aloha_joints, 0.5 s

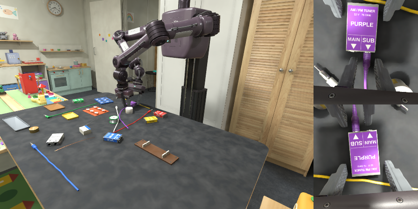R joints 75 47 -127 122 -30 -45 -60, 334 -132 19, 31 14 -94, 40 -92 0, 62. L joints 81 -9 -122 65 -56 17 10, 409 -89 20, -21 -8 -98, -38 92 0, 28. Torso joints 823. Base. Camera 863 862 402, -56 -76 -33, -81 58 3
[1.413, -0.153, -2.128, 1.133, -0.983, 0.290, 0.182, 0.26, 1.307, 0.828, -2.214, 2.135, -0.530, -0.783, -1.055, 0.57, 0.823, 0.000, 0.000, 0.000]

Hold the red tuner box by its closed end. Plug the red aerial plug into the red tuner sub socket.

[1.506, 0.035, -2.019, 1.385, -1.031, 0.206, 0.333, 0.62, 1.371, 0.834, -2.122, 2.244, -0.780, -0.771, -0.856, 0.32, 0.823, 0.000, 0.000, 0.000]
